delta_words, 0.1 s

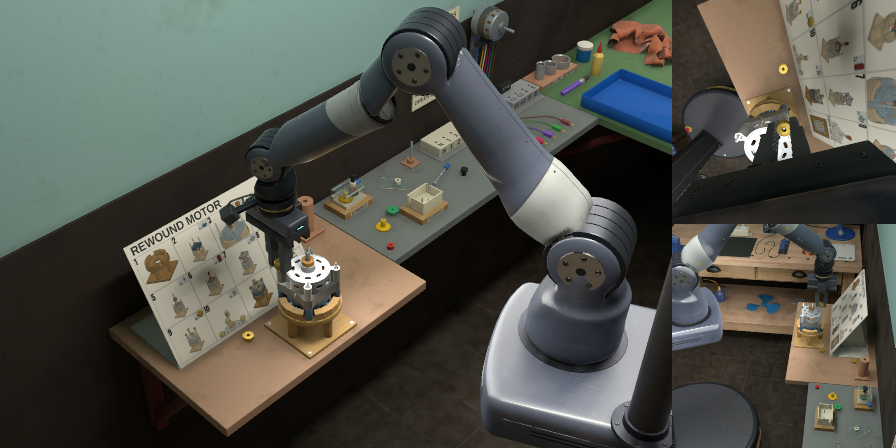R -106 1032 1215, 0 100 1, -71 0 70, 18. Base. Camera 1189, -1 62 79, 100 1 0

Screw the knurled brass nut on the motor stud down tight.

R right 0 cw 28 close 8 B500500500
